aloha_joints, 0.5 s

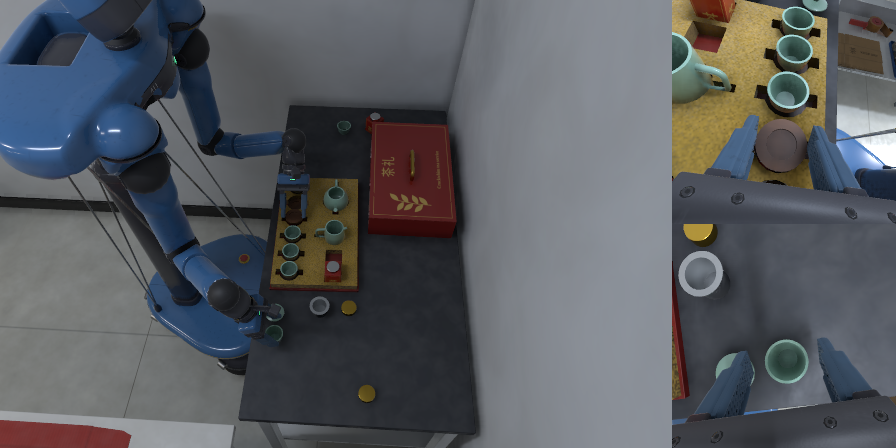R joints 48 -9 134 20 -107 139, 351 -407 65, 42 1 -91, 3 -100 0, 68. L joints -16 -8 124 43 -96 120, 362 -23 63, 2 -71 -71, -100 -3 0, 53. Torso joints 617. Base. Camera 557 -911 1313, -4 56 -82, 100 6 -1
[-0.282, -0.138, 2.157, 0.747, -1.681, 2.098, 0.56, 0.834, -0.157, 2.334, 0.346, -1.865, 2.428, 0.73, 0.617, 0.000, 0.000, 0.000]

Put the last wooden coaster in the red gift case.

[-0.285, -0.139, 2.149, 0.741, -1.676, 2.095, 0.45, 0.832, -0.164, 2.331, 0.340, -1.853, 2.432, 0.73, 0.617, 0.000, 0.000, 0.000]
